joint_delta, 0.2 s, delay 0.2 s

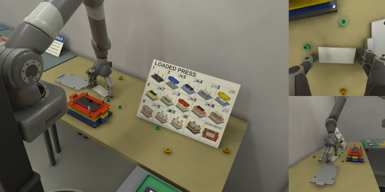R joints 1 55 11 100 -27 31 -56, 600 80 24, 0 1 -100, 33 94 1, 126, tips 0 -76 176, 30 74 178, 0 74 178, -30 122 159. Torso joints 856. Base. Camera -333 -577 794, 75 31 -58, 43 -90 7

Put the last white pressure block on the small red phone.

R499505499498500495502501t500500500i500500500m500500500r500502498 B500500500
